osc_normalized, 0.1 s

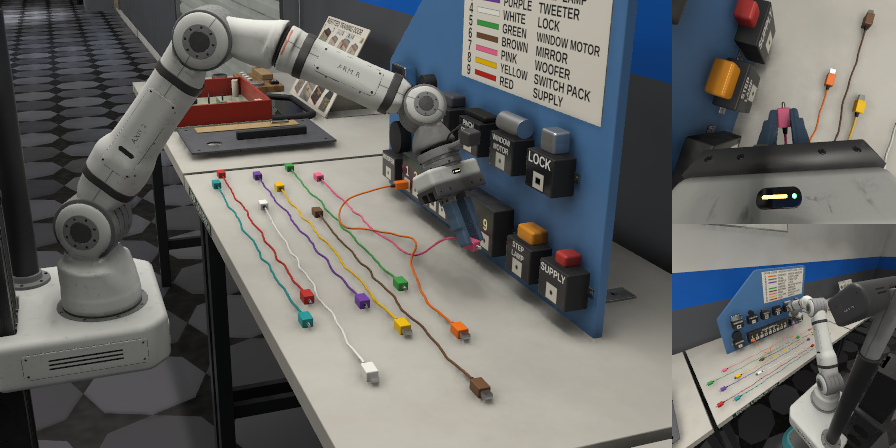R 634 -352 109, 19 -48 -86, -93 -36 0, 17. Base. Camera 36 -1516 604, 29 90 -34, 95 -31 -1

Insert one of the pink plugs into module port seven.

[0.002, 0.058, 0.032, -0.001, 0.000, 0.114, 1.00, 0.000, 0.000, 0.000]
